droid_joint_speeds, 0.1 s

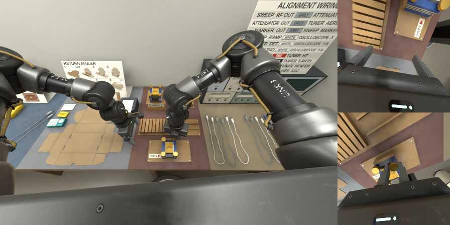R joints 96 3 -117 119 -63 -6 -140, 367 -60 118, -3 -1 -100, -30 -95 2, 24. L joints 97 28 -122 124 -50 -9 85, 404 151 123, -2 -21 -98, -100 8 0, 110. Torso joints 800. Base. Head -4 54. Camera 123 -6 686, 58 -4 -81, -8 -100 0

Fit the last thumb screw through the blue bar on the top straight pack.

[-0.04, -0.07, -0.18, -0.08, 0.12, -0.08, -1.26, 0.88, 0.01, -0.01, 0.00, 0.01, -0.01, 0.00, 0.01, 0.00, -0.002, 0.000, 0.000, 0.00, 0.00, 0.00]
